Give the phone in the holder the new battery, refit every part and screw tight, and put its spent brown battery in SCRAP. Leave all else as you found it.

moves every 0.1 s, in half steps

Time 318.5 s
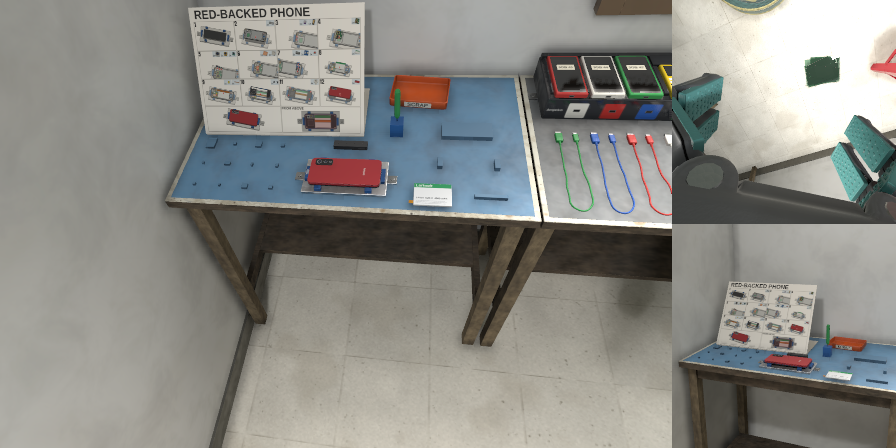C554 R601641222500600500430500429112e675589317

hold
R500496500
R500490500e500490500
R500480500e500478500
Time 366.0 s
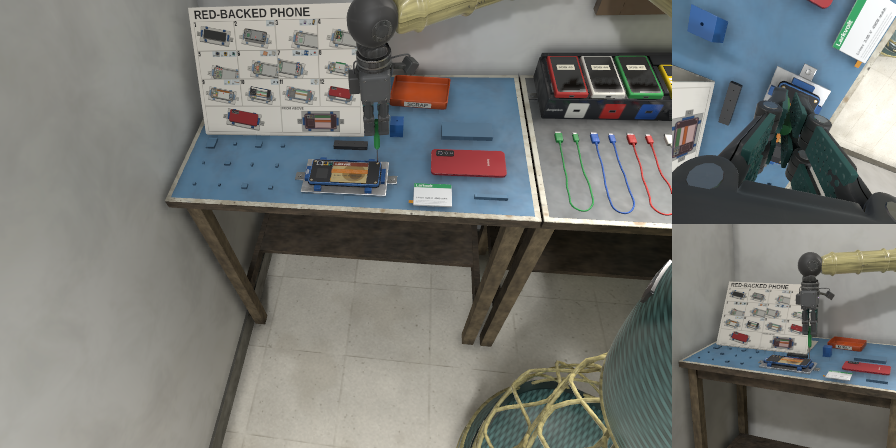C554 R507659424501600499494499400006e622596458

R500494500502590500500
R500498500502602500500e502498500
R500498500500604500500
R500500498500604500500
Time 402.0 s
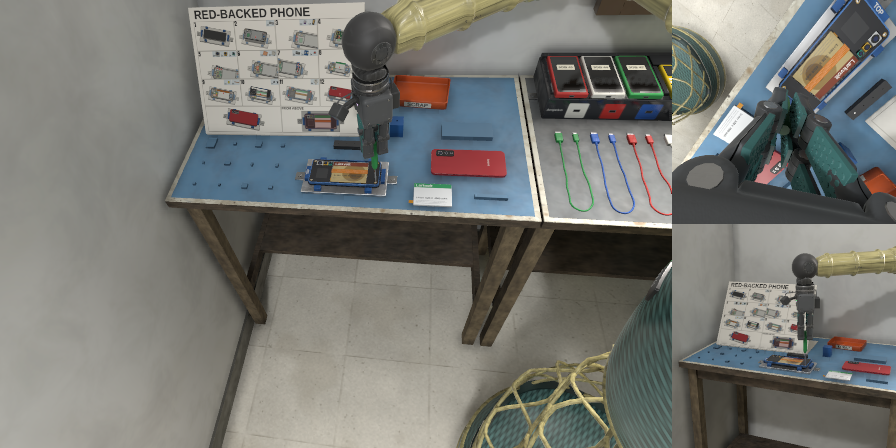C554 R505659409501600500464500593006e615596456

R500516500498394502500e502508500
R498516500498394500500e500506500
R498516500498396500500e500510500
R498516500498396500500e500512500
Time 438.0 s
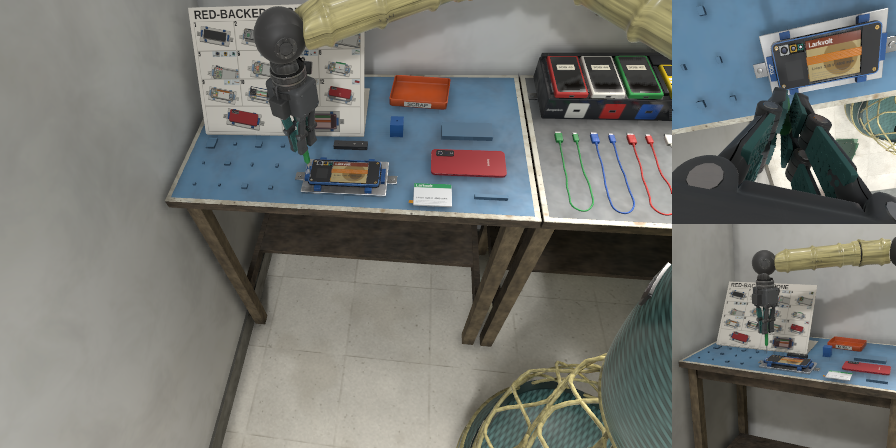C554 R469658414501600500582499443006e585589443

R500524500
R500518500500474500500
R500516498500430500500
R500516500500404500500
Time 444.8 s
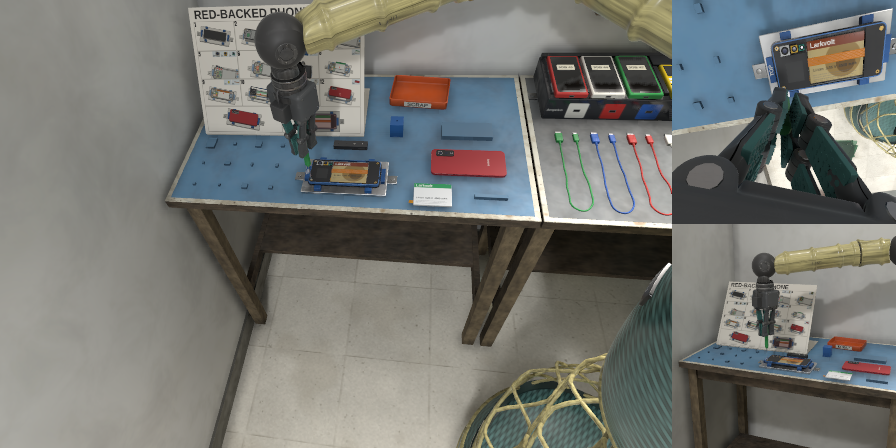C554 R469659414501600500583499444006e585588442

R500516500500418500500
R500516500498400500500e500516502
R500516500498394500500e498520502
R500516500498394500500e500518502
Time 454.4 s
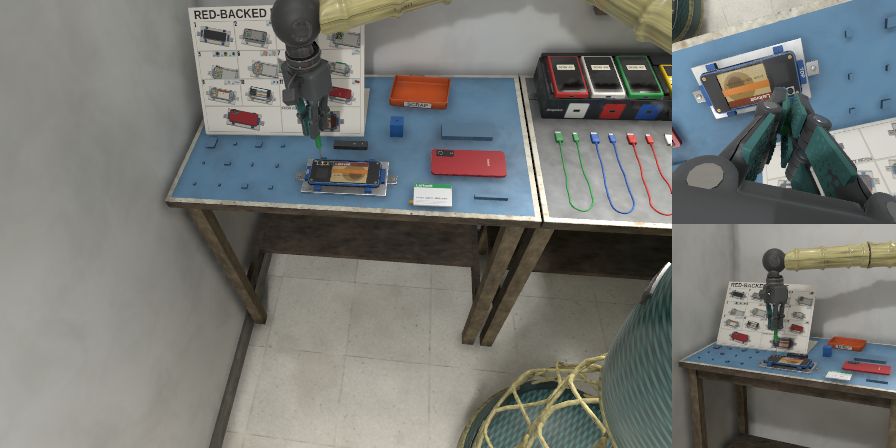C554 R475656424501600500421501561006e593592447

R554508585500586500500
R553506581500584500500
R546506572502578498500
R533510551502556498500
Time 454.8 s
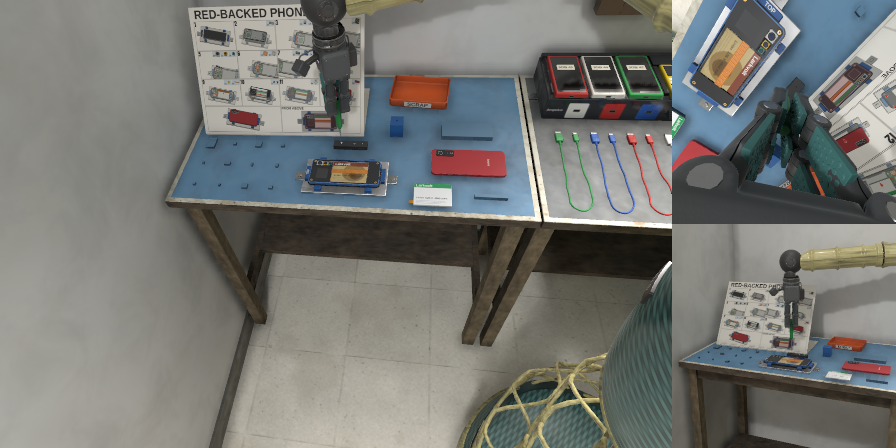C554 R487658443501600500476501597006e606591453

R521512532500534500500
R509510513500516500500
hold
hold
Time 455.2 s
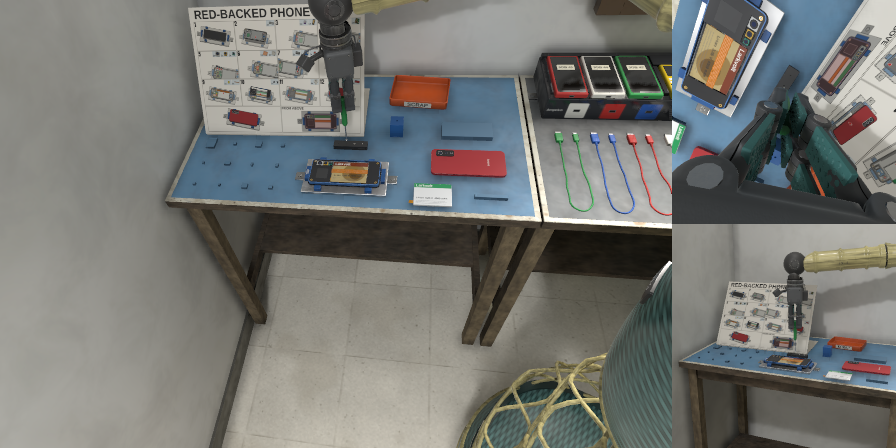C554 R489660446501600499487501599006e609592454

hold
R500498500
hold
hold
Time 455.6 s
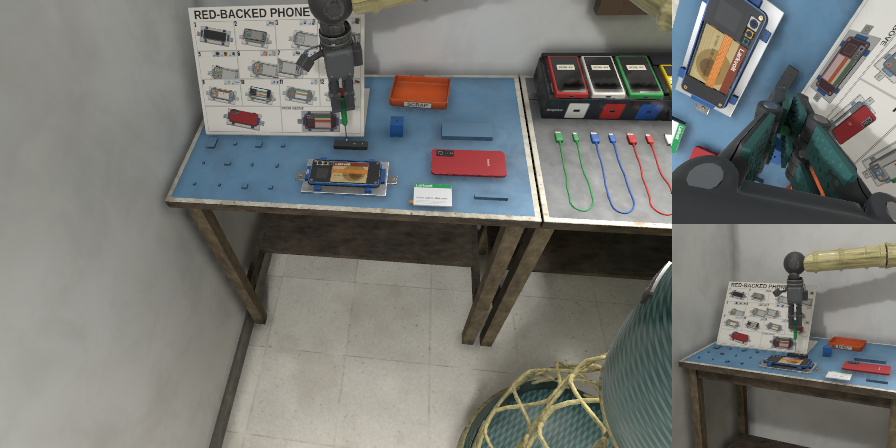C554 R489660446501600499486501599006e609592454

hold
R498506498
R498512498
R498514498e500512500
R500510500e498510500
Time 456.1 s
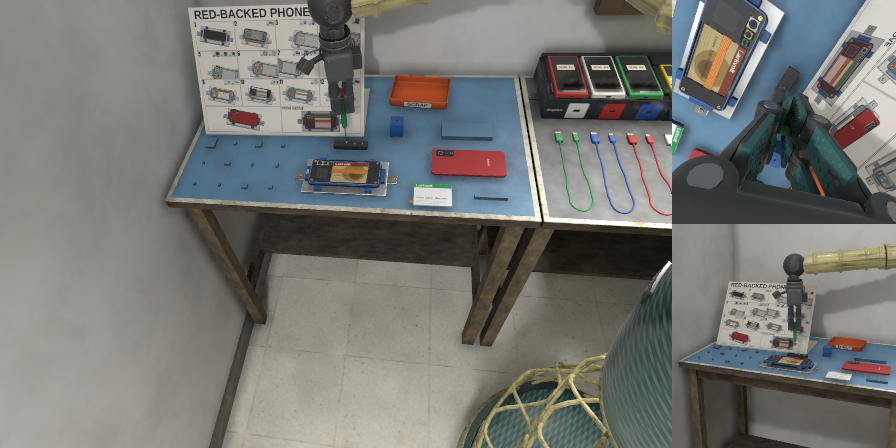C554 R489662446501600499486501599006e608593454

R500508500e498506500
R500504500e498502500
R500504498e498502500
Re498502500
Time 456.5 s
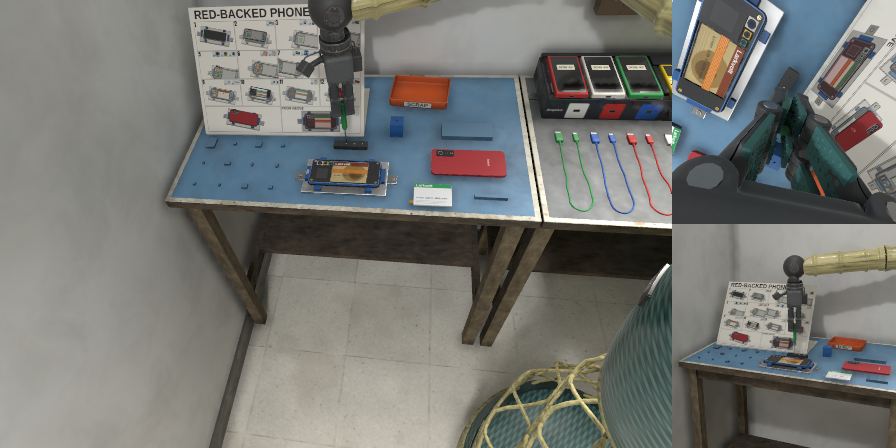C554 R489663446501600500486500599006e608594454

hold
hold
R499500492500502500500
R499496486500510500500
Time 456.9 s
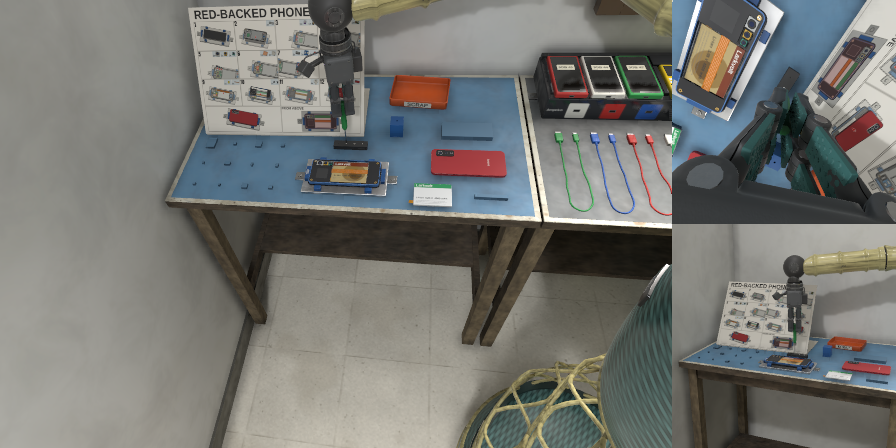C554 R489663445501600500487500599006e608594453

R497488484500532500500
R497478484500556500500
R498470480500578500500e494484497
R496468478500592500500e494486497
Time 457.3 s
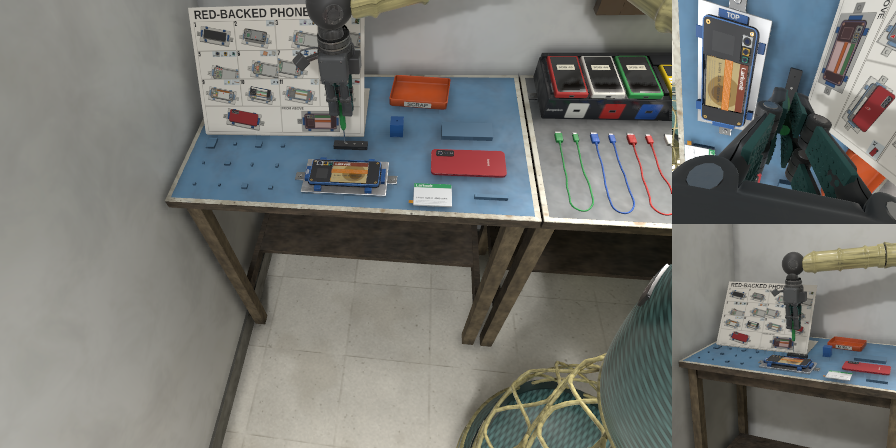C554 R488659442501600500525500597006e608591453

R488476477500598500500e488488495
R478486478500602500500
R468494477500602498500
R464496477500600500500
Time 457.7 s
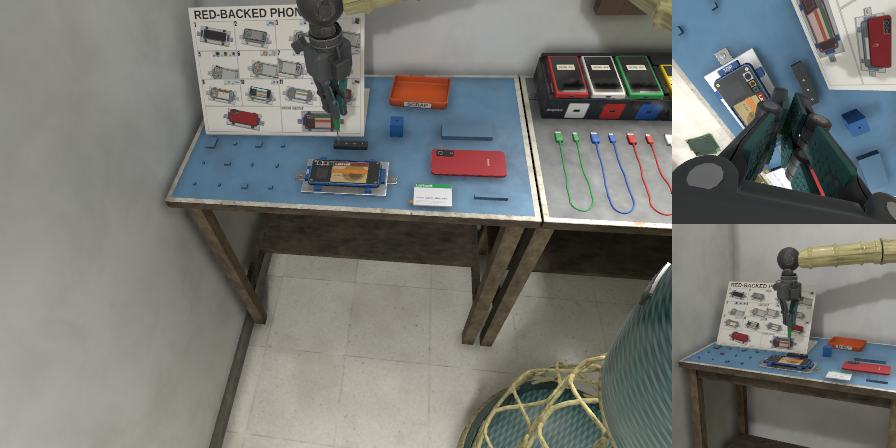C554 R484655437501600499584500555006e603588451

R464498477502602500500
R466498477502600500500e463492483
R466498477502600500500e463496483
R464498477500602500500e465498483
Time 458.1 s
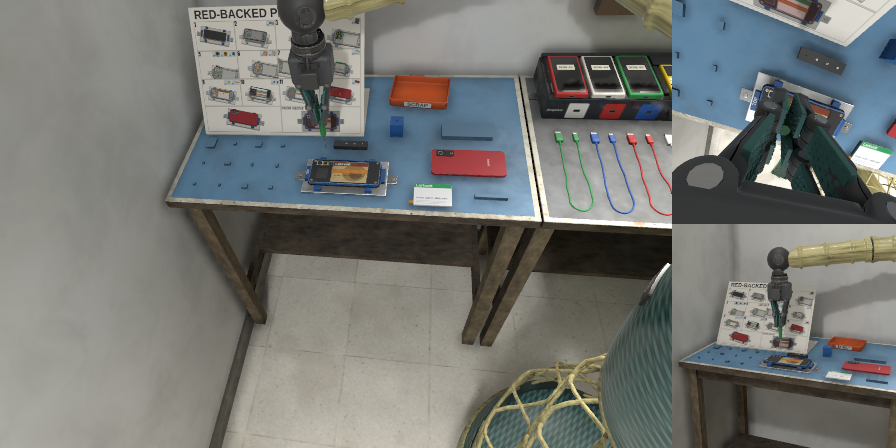C554 R476655432501600500599499483006e595586447

R468498479500592500500
R477506484502568500500
R487508491502540502500
R494506497500518502500
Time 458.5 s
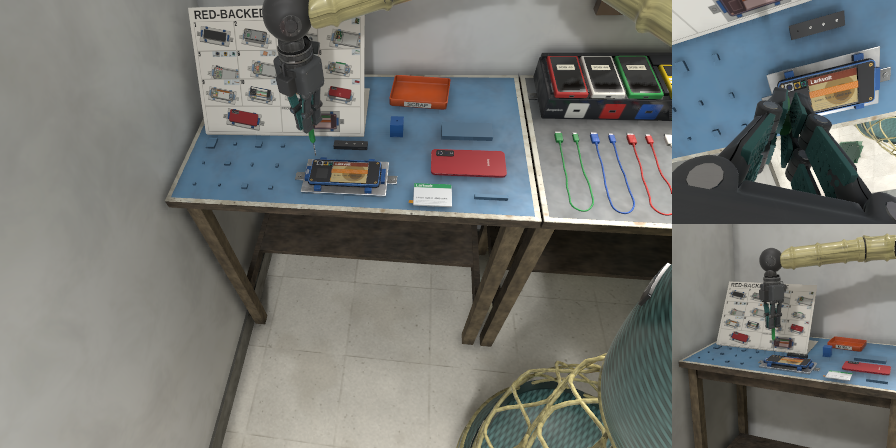C554 R471656429501600500579499438006e590585445

hold
hold
R500500498
hold
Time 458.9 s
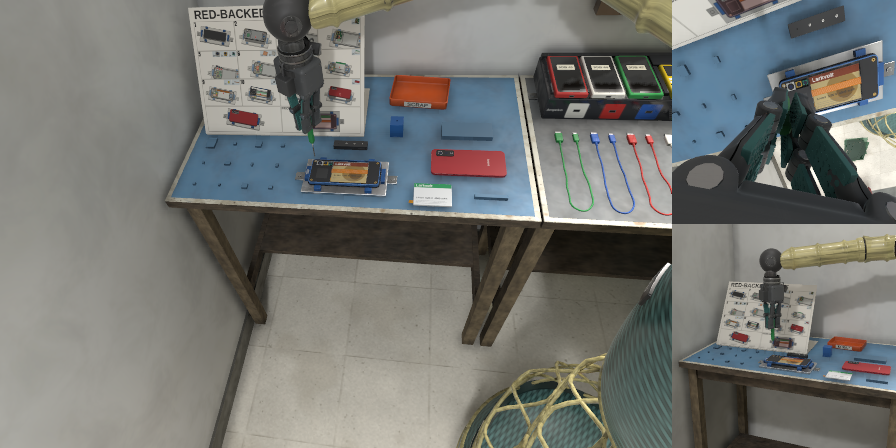C554 R471656429500600500576499435006e590586445

hold
Re500516502
Re501540506
Re499554506
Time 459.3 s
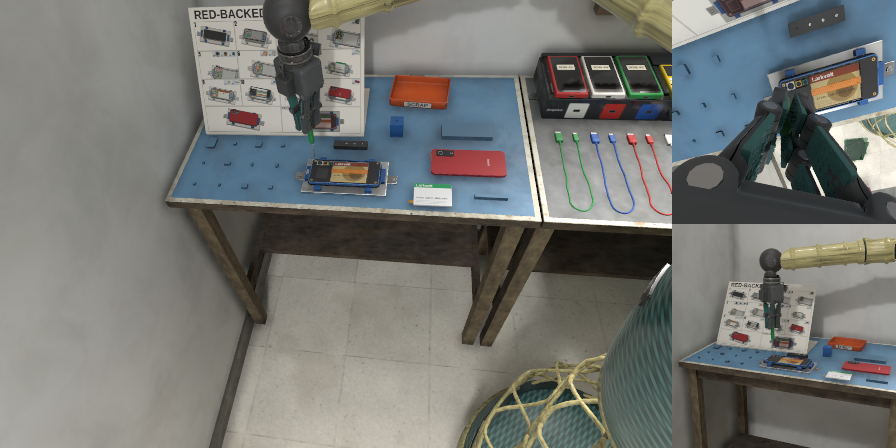C554 R471656429500600500576499435006e590590445

Re500554504
Re498560504
Re496556502
R500500500
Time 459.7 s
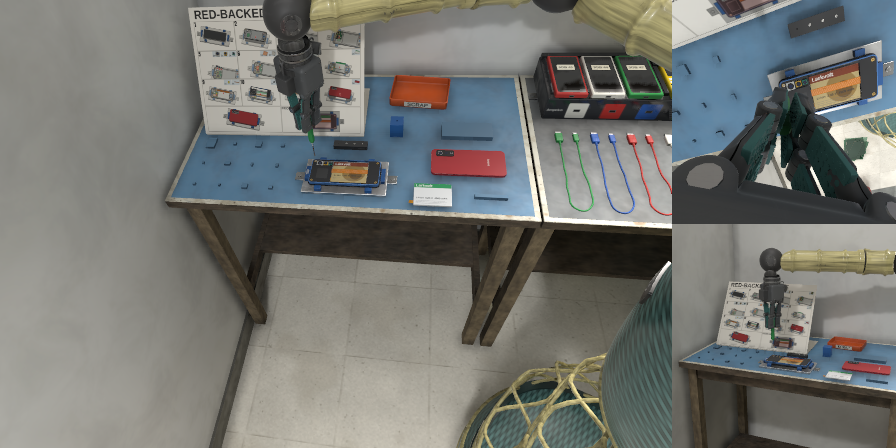C554 R471656429500600499576500435006e590601446

hold
hold
hold
hold
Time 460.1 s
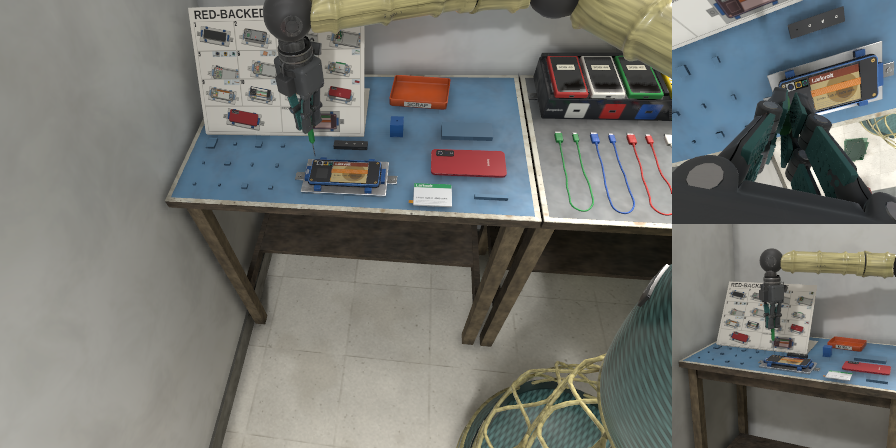C554 R471656429500600500576500435006e590603446

R500500500500502498500
hold
R498506498500500500500
R498516498
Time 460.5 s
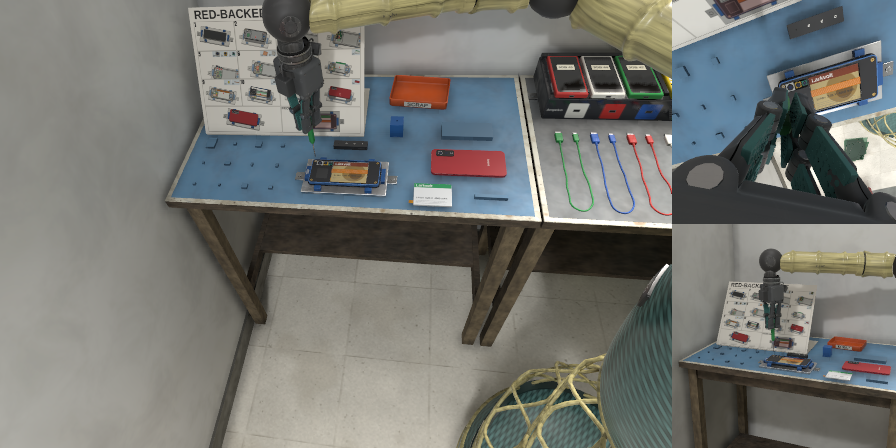C554 R471656429501600500576499434006e590603446

R498524500e498540498
R500524500e498544498
R500522500500474500500
R500516500500432500500
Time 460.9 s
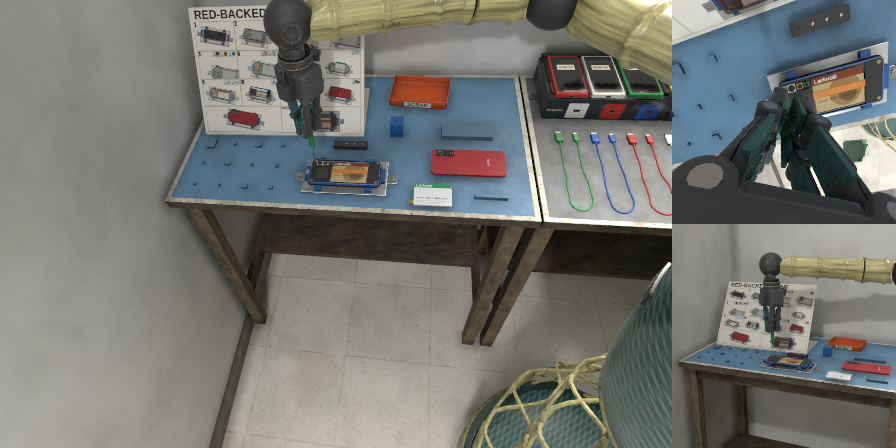C554 R470660429500600499580499440006e589608446

R500516500500404500500
R500516500500396500500e504504502
R500516500500394500500e500510500
R500516502498394500500
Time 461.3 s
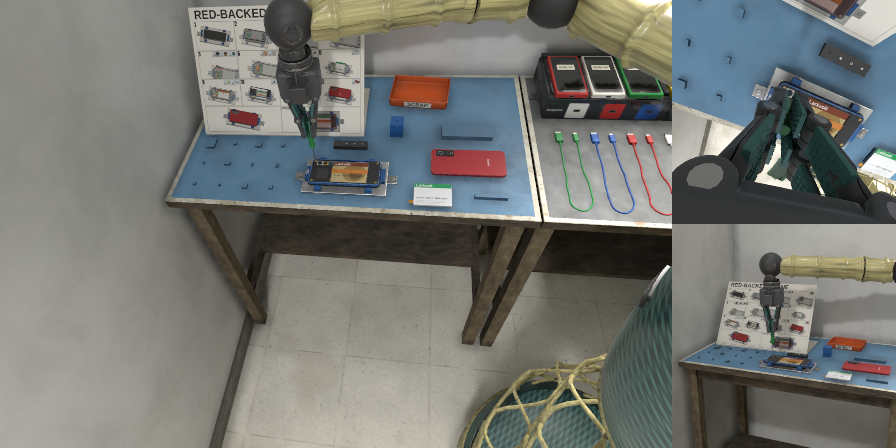C554 R470660428500600500600500509006e589607446

R500516502498394498500
R500516500500396500500
R500516500500394500500e500504500
R500516502498394500500e504508502
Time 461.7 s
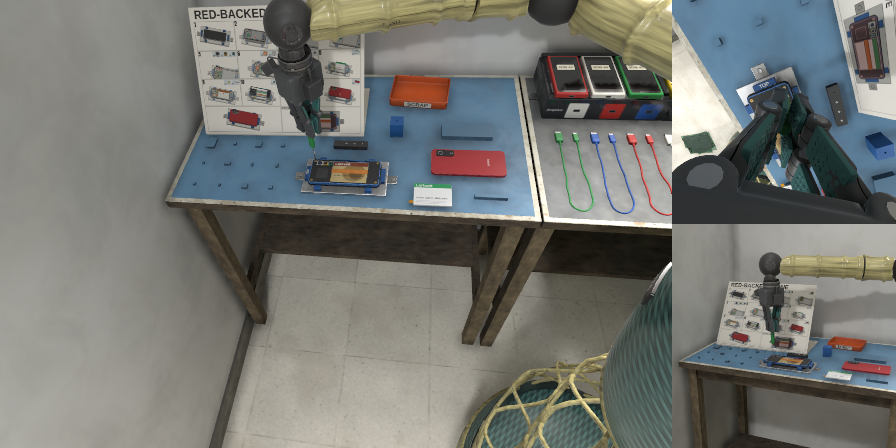C554 R470660429501600500572499569006e589606446

R500514502498394500500e506504503
R500514500500394500500e502506500
R500516500500394500500
R500516500500396500500
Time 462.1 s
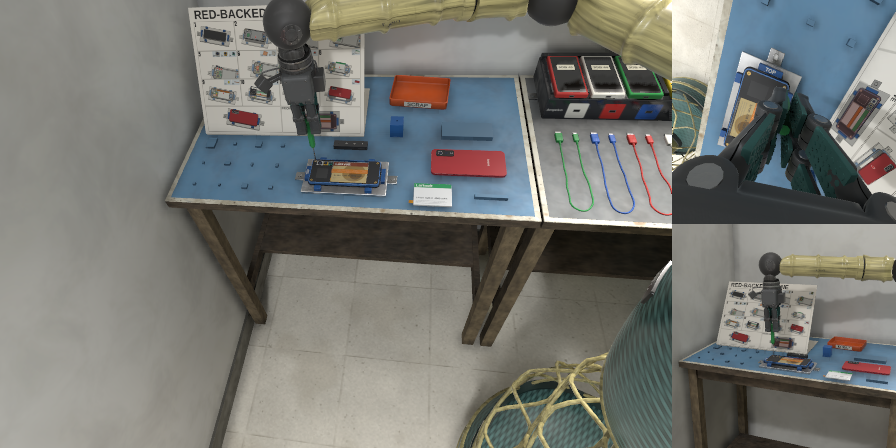C554 R470660429501600500503500600006e589605446

R500516502498394500500
R500516502498394500500e502508502
R500516500498396500500e502510500
R500516500500394500500e502508502
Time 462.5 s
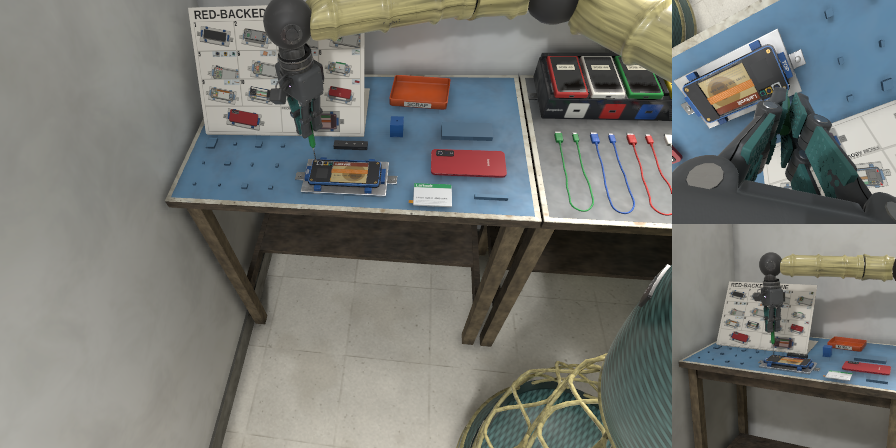C554 R471660429501600500432501574006e590605446

R498516500498394500500e500504500
R498516500498394500500e500506500
R500516500498394500500e500504500
R500516500498394500500e502506502
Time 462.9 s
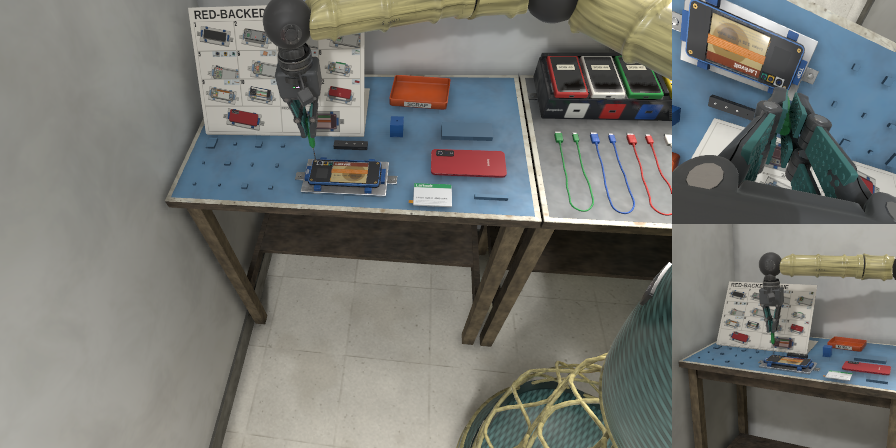C554 R470660429501600500400501495006e589605446

R500516500498396500500e502504500
R500516500498394500500e502506502
R500516500498394500500e502502500
R500516498500394500500e500508502
